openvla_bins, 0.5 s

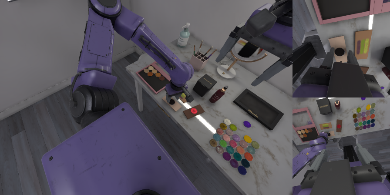R 243 -79 304, 0 49 87, 62 68 -39, 94. L 146 4 645, 2 49 87, 95 -28 13, 44. Camera 599, 0 -49 -87

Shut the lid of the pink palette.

128 128 128 128 128 128 255 121 55 151 139 187 113 120
